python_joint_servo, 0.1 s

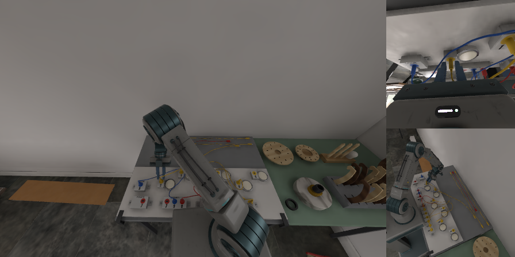R joints -43 52 -13 99 35 68 13, 361 305 68, -62 5 -79, -9 -100 0, 20. Torso joints 570. Base. Camera 6 145 785, 72 -5 -69, -7 -100 0
arm.servo_j([-0.750, 0.909, -0.220, 1.724, 0.604, 1.185, 0.226])
arm.gripper.move(0.020)
torso.move(0.570)
base.move(0.000, 0.000, 0.000)

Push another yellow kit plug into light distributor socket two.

arm.servo_j([-0.743, 0.871, -0.241, 1.711, 0.583, 1.221, 0.254])
